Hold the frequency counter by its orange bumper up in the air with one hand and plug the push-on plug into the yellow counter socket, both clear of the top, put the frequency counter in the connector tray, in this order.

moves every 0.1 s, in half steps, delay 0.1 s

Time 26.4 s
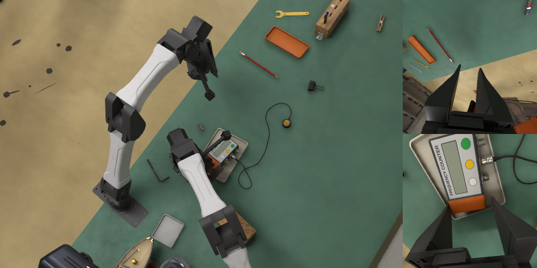C566 R448883387505598519579508440074 L458854444524593528405528490033

R503418480508504501500
R511426459508504501500
R520430436
R523418428506502501500
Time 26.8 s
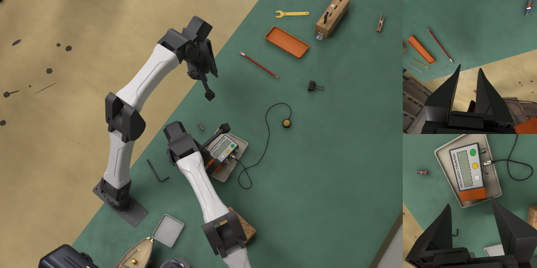C566 R448869387504597524579512440074 L458854444524593528405528490033

R515410445
R508424467
R503456480
hold
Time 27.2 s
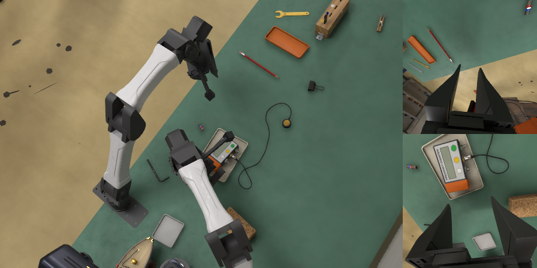C566 R452862378504597523579511439074 L458854444524593528405528490033

hold
hold
R496486499
hold
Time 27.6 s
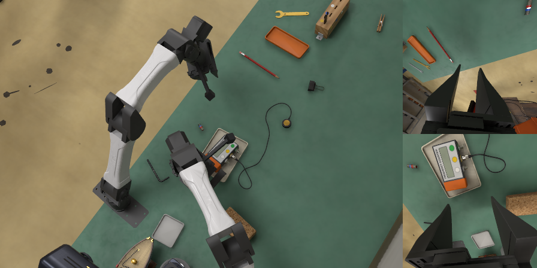C566 R453860376504597523579512439074 L458854444524593528405528490033

hold
hold
hold
hold
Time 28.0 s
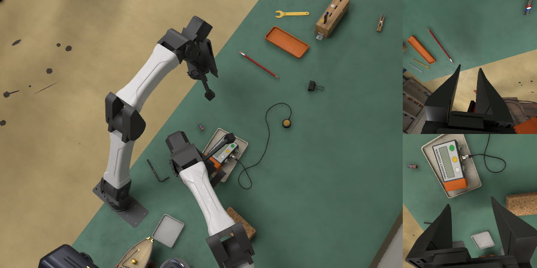C566 R452860376504597524578512439074 L458854444524593528405528490033

hold
hold
hold
hold
